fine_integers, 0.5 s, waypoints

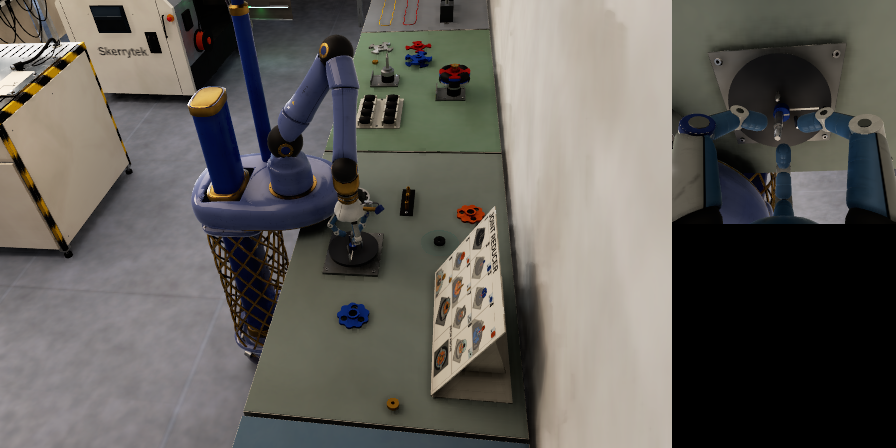R 284 -194 80, 1 1 -100, -55 -83 -1, 37, tips 0 -28 132, 21 12 132, -24 13 132. Base. Camera 550 -1480 1249, -18 74 -65, 98 16 -9
28391,-19383,8035,-30012,9017,-129,3721,0,-2838,13229,2122,1237,13223,-2358,1288,13234,0,0,0

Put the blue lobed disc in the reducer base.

29494,-29015,11414,-31406,680,-1,6745,0,-4239,14487,3622,2137,14423,-3658,2088,14433,16,34,-1
